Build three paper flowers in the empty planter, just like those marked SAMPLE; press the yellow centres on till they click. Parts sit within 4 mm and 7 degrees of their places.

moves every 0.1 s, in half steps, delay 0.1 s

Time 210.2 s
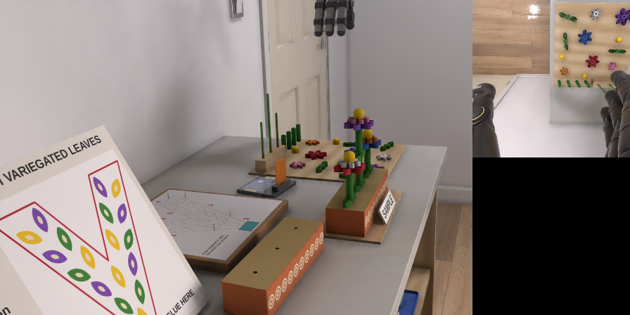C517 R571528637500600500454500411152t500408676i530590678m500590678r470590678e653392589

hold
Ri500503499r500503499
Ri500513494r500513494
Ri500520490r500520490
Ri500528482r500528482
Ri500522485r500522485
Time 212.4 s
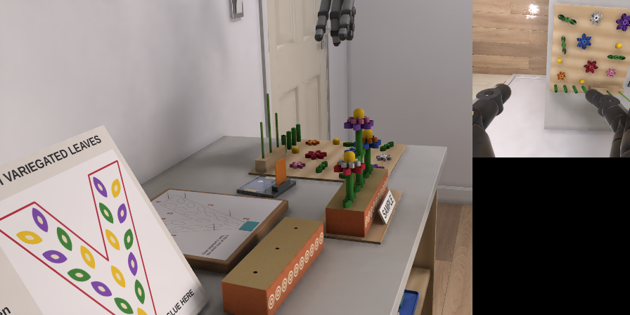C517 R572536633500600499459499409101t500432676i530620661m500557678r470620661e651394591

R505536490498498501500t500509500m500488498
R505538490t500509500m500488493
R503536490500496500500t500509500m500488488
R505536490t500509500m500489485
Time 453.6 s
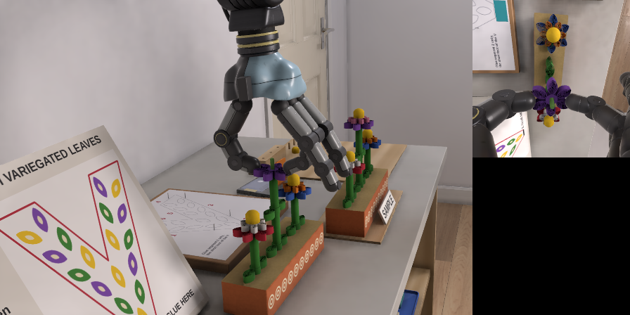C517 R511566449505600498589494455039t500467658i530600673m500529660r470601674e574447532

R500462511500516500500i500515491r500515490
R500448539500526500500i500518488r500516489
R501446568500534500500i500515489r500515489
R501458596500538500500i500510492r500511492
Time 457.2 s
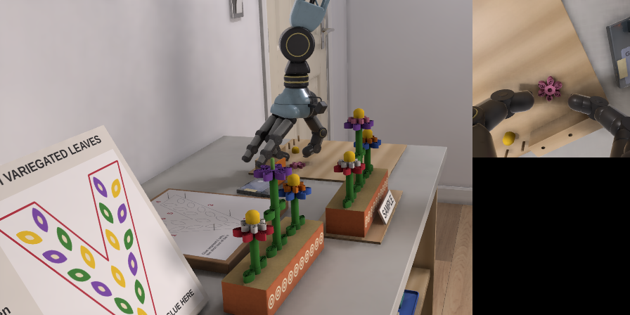C517 R532602582495600497414494449043t500466658i530624657m500532660r470624657e590431584

hold
R501518497t500503500m500498500
R501534497500502500500t500506500m500495500
R501530497m500495500
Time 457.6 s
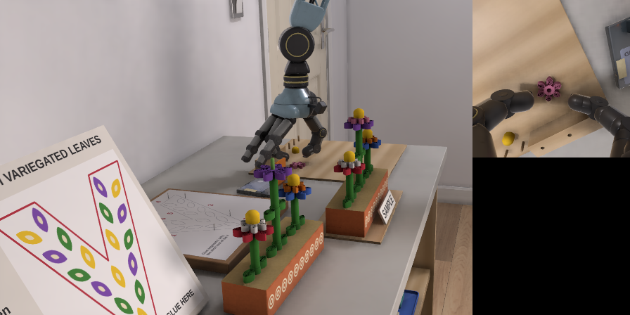C517 R532604582495600497414494449041t500467658i530624657m500531660r470624657e588434583

Rt500505500m500495500
Rm500495500
Rt500503500m500495500
Rt500503500m500495500
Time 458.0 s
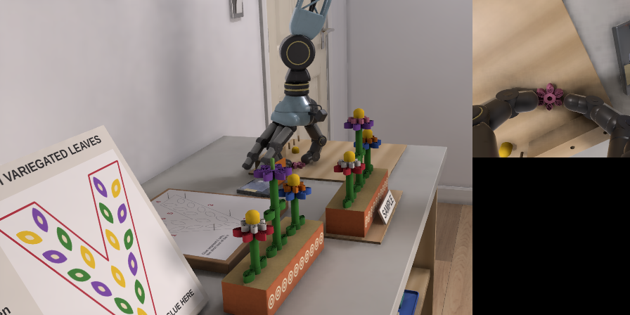C517 R532607582495600497414494450029t500472658i530624657m500525660r470624657e588435583

Rt500503500m500495500
Rt500499500m500498500
Rt500500498i500499502m500497498r500498502
R500498500t500502498i500494505m500495497r500494505
R500482500500502500500i500493506r500493506
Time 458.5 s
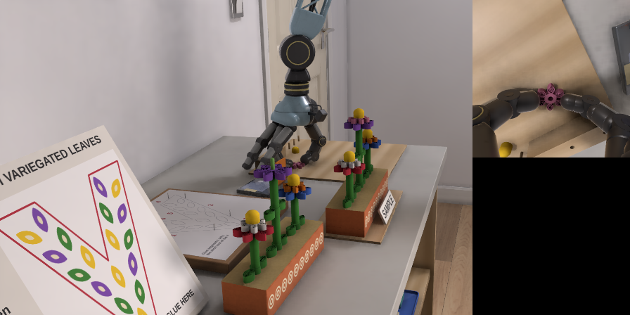C517 R532607582495600497414494450026t500472658i530624657m500522660r470624658e588435583

R499462496500504500500t500504498i500492506m500495498r500492506
R497434482500506500500t500503499i500492506m500497499r500492506
R494418464500508500500i500492506r500492506
R489416440500510500500r500494504
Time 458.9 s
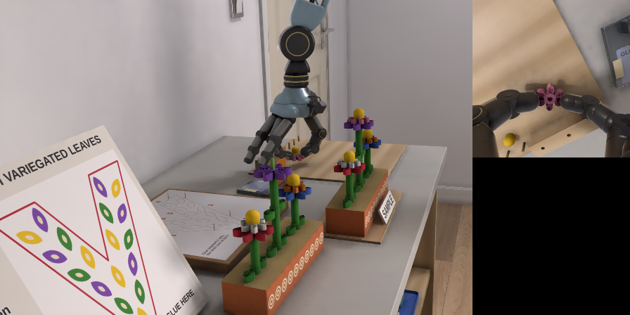C517 R532597579495600497412494453026t500473658i530614665m500522660r470614665e593426579

R486426420500510500500
R483440406501510497500i500498501m500496498
R481448398499510498500t500503499i500497501m500495498r500498501
R480458394499508498500i500496502r500497502
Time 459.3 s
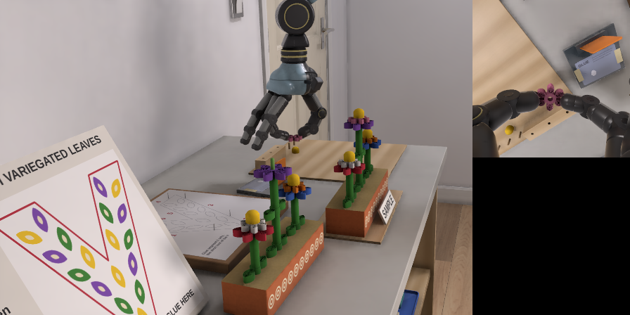C517 R529583563495600498409494459026t500473658i530609668m500522660r470609668e597417565

R482466393500508500500t500504498i500495503m500494497r500495503
R481470391500510500500i500495503r500494504
R480470390500510500500i500495503r500495503
R479470390500508500500i500496502r500496502
